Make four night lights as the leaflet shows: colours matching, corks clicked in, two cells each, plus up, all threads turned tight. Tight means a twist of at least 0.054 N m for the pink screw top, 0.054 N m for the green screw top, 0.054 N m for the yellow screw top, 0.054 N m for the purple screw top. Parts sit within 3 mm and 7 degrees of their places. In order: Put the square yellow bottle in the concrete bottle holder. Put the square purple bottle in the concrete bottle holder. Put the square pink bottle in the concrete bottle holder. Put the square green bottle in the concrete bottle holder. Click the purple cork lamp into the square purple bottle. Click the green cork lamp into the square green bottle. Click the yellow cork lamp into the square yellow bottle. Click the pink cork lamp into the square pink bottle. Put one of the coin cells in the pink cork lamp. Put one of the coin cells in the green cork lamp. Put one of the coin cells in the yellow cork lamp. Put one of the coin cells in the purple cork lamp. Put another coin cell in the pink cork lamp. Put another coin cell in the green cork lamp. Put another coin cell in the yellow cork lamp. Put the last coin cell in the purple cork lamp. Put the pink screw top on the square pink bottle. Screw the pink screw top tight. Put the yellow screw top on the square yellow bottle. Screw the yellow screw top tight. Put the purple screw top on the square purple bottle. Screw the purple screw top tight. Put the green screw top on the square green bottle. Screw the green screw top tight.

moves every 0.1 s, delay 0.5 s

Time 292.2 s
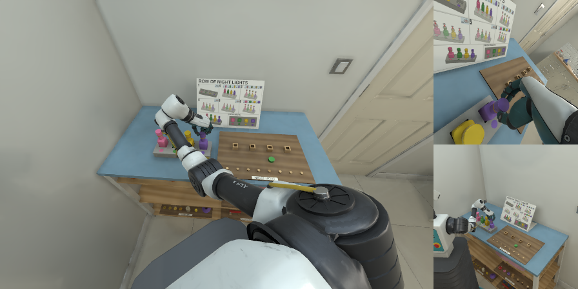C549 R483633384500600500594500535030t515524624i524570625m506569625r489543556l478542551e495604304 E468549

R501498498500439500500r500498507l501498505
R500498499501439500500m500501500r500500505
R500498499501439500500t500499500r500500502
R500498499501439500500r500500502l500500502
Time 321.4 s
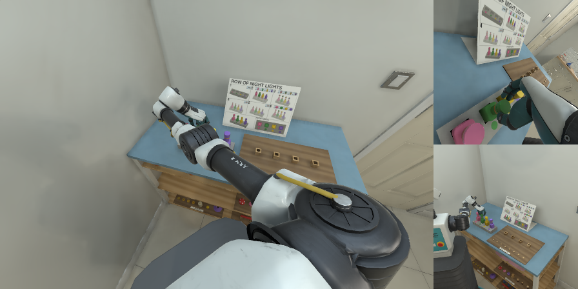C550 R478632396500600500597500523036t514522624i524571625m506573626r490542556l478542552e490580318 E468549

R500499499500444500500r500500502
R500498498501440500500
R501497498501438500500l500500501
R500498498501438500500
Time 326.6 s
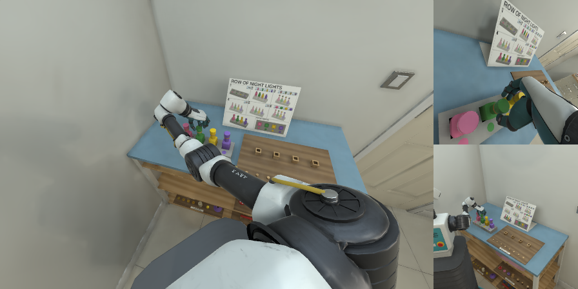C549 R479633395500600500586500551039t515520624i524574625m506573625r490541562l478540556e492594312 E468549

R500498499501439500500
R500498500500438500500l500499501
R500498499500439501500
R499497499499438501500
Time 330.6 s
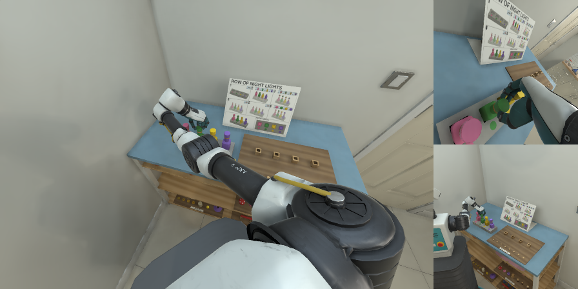C549 R478633395500600500596500526027t514525624i525568626m506567625r490542556l478541551e491587315 E468549

R500498498500465500500i500499500l501499504
R500498497500459500500r500500502l501499504
R500499498500451500500r500500502l500500502
R501499498501444500500r500500502
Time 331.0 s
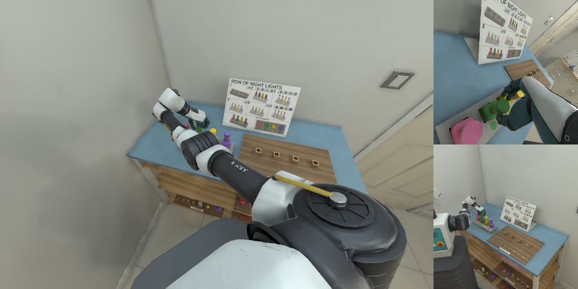C550 R478633395500600500596500528039t515520624i524574626m506573625r490540558l478540553e490585316 E468549

R501498499501440500500r500500502l500500501
R501497499501439500500r500500502
R500498499500439500500
R500498499500438500500
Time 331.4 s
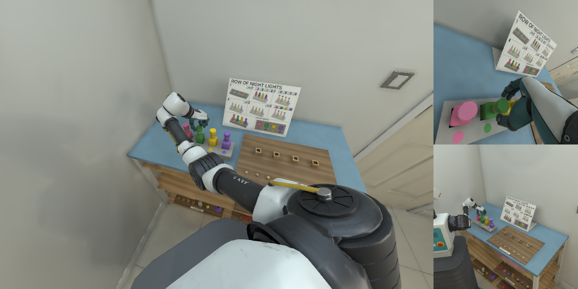C549 R478633394500600500571501570039t515520624i524574626m506574625r490540563l479539558e495601308 E468549

R499498499500439500500
R499497499500439501500
R499498499500438501500
R500497499499440501500
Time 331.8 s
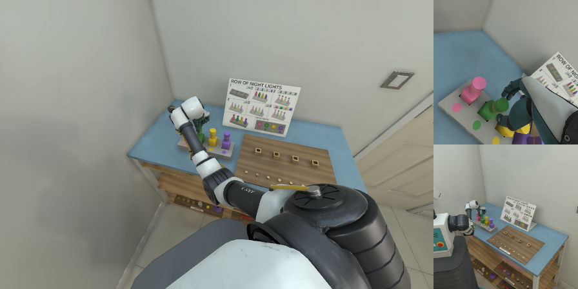C549 R479633395500600500499500600039t515520624i524574626m506574625r490540566l479539560e505614302 E468549

R500498499499442501500
R500497499499446501500t500505500i500494500m500495500
R500497498499459501500
R500496498500472501500t500505500i500493500m500495500
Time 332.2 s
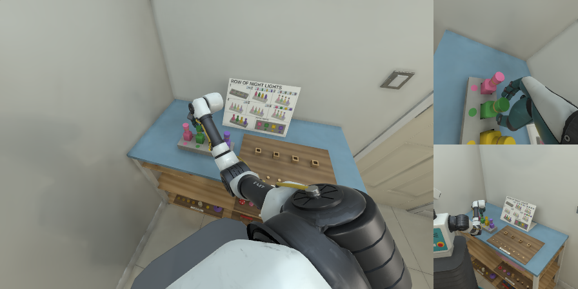C549 R478633395501600500427500568039t515520624i524574626m506574625r490540566l479539560e519614308 E468549

R500497498500486500500t500504500m500495500
R500497498500494500500t500502499i500497499m500499499
Rt501510497i499494498m500496498r500500498l500500498
Rt502517495i498491497m500494497r500500497l501500497
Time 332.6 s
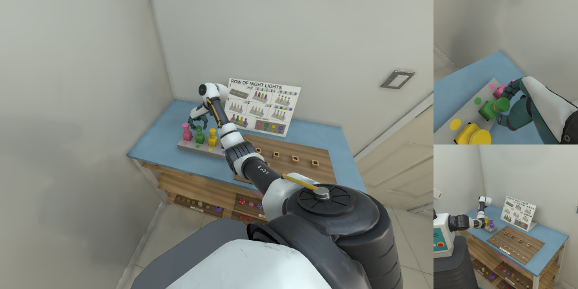C550 R478633395500600500400500499034t515522624i524571626m506571625r490540566l479539560e523602321 E468549

Rt502520495i498490497m499492498
Ri499489497r500500497l501501497
Rr500500497
R500497498m500493497l500500498
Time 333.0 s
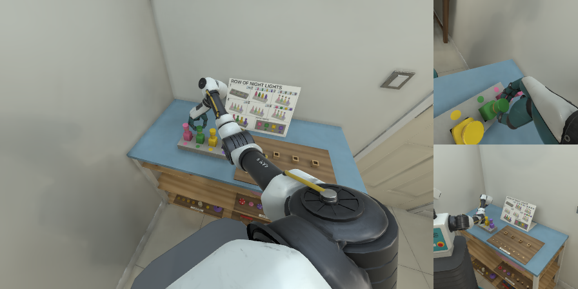C550 R478633394500600500402500480029t515524624i524568626m506567625r490540566l479539560e520594326 E468549

Rr500500497l500500498
Rt501513497i498491498m500496498l500500498
Rt501512497r500501497l500501498
R500497499m500496499l500501498
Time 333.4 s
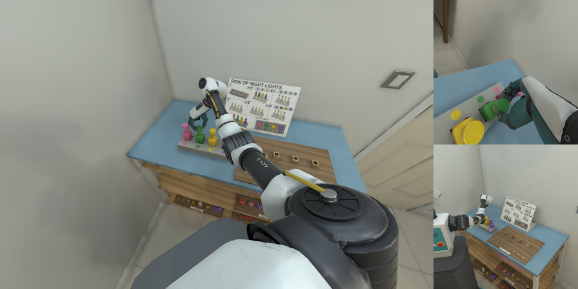C550 R478633394500600500402500481026t515526624i524567625m506566625r490540562l479540556e520594326 E468549

Rl500501498
Rr500501499
R500498498500505500500
R500498497500512500500
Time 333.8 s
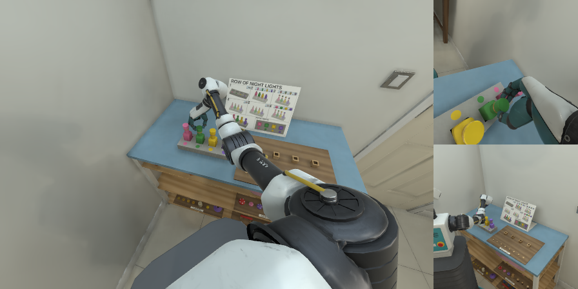C550 R478633394500600500402500481026t515526624i524567626m506566625r490540559l479540553e520594326 E468549

R500498497500526500500r499501499l500501499
R500498498500540499500
R500498498500551500500
R499498497500557500500t502514496m500494498r500501499
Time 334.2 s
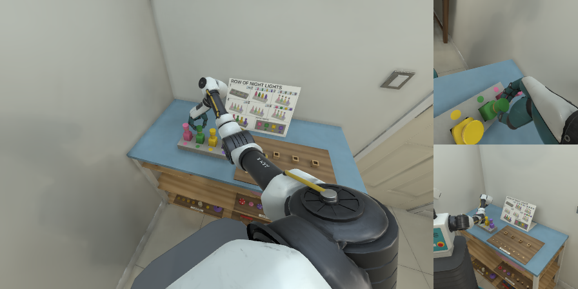C550 R478633395500600500402500481026t515526624i524567626m506567625r490541557l478541551e520594326 E468549

R499498497500560500500t502517496i499489497m500493498
R498498498500561500500t502518495r500501500
R499499499501560499500i498488497
R499499499500562499500i498489497m500493497
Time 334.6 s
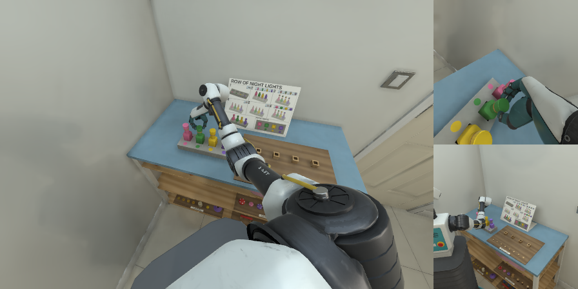C550 R478633394501600500402501521026t514526624i524567626m506567625r490542556l478542551e524603321 E468549

R499499498500562499500t503517495
R498498498500562499500
R498498498500561498500
R498498499500561499500
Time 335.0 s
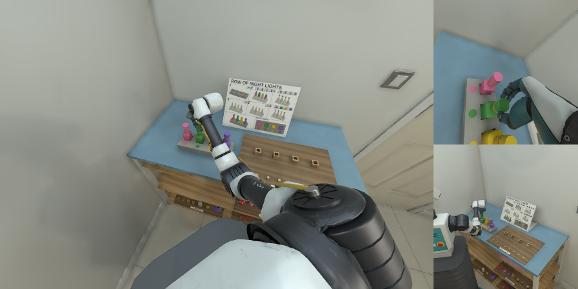C549 R478633395499600500446500584026t514526624i524567626m506567625r490543556l478542550e519615308 E468549

R499498499500557499500
R499498499500550499500
R500497499499543499500
R500497498499537499500t501511498i499493499m500496499
